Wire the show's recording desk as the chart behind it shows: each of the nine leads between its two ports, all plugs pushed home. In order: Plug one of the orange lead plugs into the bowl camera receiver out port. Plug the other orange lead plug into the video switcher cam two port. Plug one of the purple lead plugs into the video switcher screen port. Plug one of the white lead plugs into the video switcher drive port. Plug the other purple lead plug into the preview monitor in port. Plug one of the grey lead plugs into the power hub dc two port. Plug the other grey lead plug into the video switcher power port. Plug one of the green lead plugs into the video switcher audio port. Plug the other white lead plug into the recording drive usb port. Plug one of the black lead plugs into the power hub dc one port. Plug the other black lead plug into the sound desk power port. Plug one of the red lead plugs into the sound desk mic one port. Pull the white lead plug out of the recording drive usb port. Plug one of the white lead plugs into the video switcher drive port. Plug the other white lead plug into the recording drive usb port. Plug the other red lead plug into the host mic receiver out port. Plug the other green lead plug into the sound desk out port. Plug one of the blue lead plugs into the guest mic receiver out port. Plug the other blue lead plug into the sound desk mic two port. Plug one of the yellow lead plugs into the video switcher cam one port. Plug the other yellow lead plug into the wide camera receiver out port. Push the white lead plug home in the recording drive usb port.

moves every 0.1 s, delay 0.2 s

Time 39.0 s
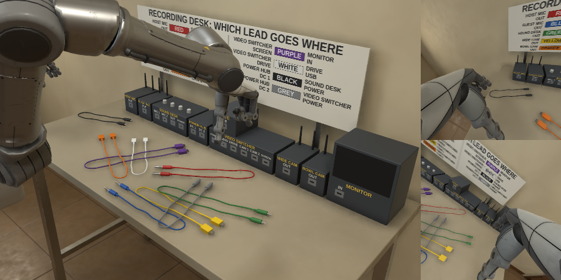C527 R514604470500600500568500573072t509490633i516610635m506547580r490544571e437527394 L350629632542591498494500400104t509510633i525388635m506387635r489387631e247566578

Re505505495
Re510513487
Re513518483
Re514520482
R499499500500499500500t501504500i500499500e515521483
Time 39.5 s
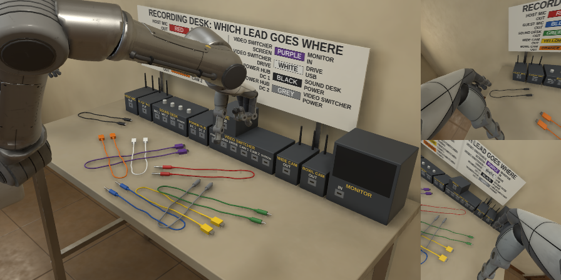C527 R513604470500600500568500573072t509490633i516610635m506547580r490544571e440532390 L350629632542591498494500400104t509510633i525388635m506387635r489387631e247566578

R496501504500494500500t501507501i500496501e516520487
R492503509500488501500t502509500i500493500e518520491
R486506515500481502500t502510500i500494499e524525492
R482509520500475502500t502510500i500495499
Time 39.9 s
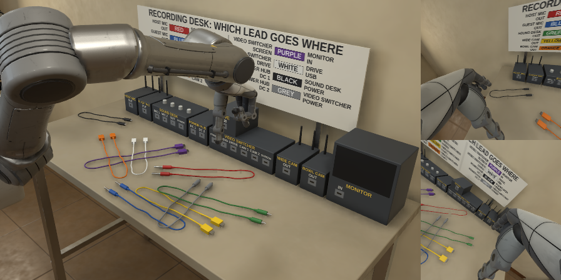C527 R512605472500600500562500579062t510497634i516603637m506547580r490544571e446540384 L350628632542591498494500400104t509510633i525388635m506387635r489387631e247566578

R480511523500471503500t502510500i500494499
R480510523500470503500t502511501i500492500
R484508520500474503500t502511501i500490500
R486506515500480502500t502511500i500489500e539553503
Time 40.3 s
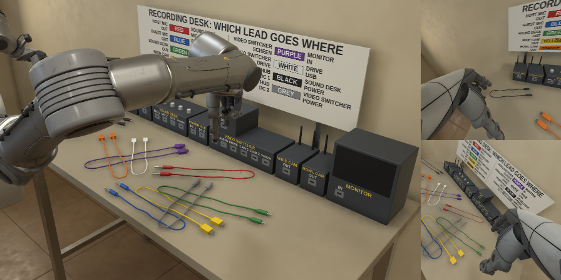C527 R504609481496600499527502596045t512510634i516594635m506547580r490544571e460554382 L350628632542591498494500400104t509510633i525388635m506387635r489387631e247566578

R488505511501484502500t502509500i500489500e545574506
R489505511501484502500t501507500i500489500e544576514
R485508517500478502500t501507500i500490500
R480510523499472502500t501506500i500495500
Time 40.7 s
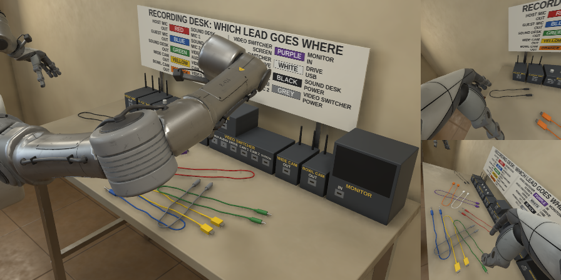C527 R499611487494600499501501600026t514522634i517581636m506547580r490544571e477580385 L350628632542591498494500400104t509510633i525388635m506387635r489387631e247566578

R478510527499469502500t500502500i499496500
R478510527499468502500t500499500i500498500
R478510526499469502500t500506498i500491498m500500499r500500499
R478509525499469502500t500502500i500499500m501500500r499500500
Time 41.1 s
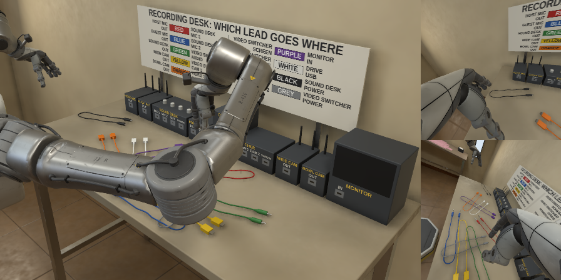C527 R491616497493600495459502591019t514526634i516575636m506547580r490544571e491599403 L350629632542591498495500400104t509510633i525388635m506387635r489387631e247566578

R478510525499469502500t500505499i500495499
R478510525499469502500t500498501i500503501m500500501r500500501
R478510525498470501500
R478510525498470501500e506506557
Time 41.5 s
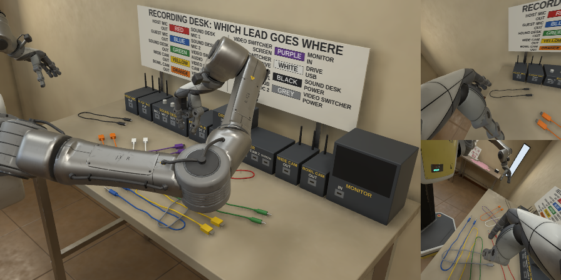C527 R483621508494599490423501564013t515530634i517571635m507547580r489544571e498608425 L350628632542591498495500400104t509510633i525388635m506387635r489387631e247566577

R477510525497469501500e503495551
R477510525498469501500e501484547
R478510525498470500500e499478546
R478510525498470500500e497476547
